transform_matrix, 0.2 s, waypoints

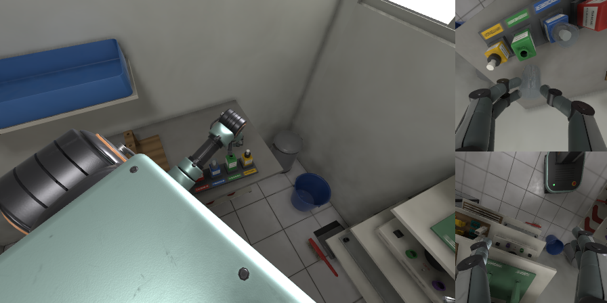R 375 -404 368, 0 0 -100, 0 100 0, 126, tips 0 -75 146, 12 74 147, -12 74 147. L 509 372 208, 27 28 -92, -59 81 7, 29, tips 0 23 145, 12 -23 146, -12 -23 146. Base. Head 40 55. Camera 108 45 875, 44 37 -82, 64 -77 0
right matrix: -1.000 0.000 -0.003 0.375 0.000 1.000 0.001 -0.404 0.003 0.001 -1.000 0.368; gripper: 0.126; thumb: 0.000 -0.075 0.146; index: 0.012 0.074 0.147; middle: -0.012 0.074 0.147
left matrix: -0.762 -0.586 0.274 0.509 -0.521 0.807 0.277 0.372 -0.384 0.068 -0.921 0.208; gripper: 0.029; thumb: 0.000 0.023 0.145; index: 0.012 -0.023 0.146; middle: -0.012 -0.023 0.146
base: 0.000 0.000 0.000
head: 0.696 0.961

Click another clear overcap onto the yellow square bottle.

right matrix: -1.000 0.000 -0.003 0.375 0.000 1.000 0.002 -0.404 0.003 0.002 -1.000 0.368
left matrix: -0.776 -0.512 0.367 0.545 -0.460 0.859 0.227 0.328 -0.431 0.007 -0.902 0.200; gripper: 0.014; thumb: 0.000 0.005 0.138; index: 0.012 -0.009 0.142; middle: -0.012 -0.008 0.141
head: 0.694 0.961
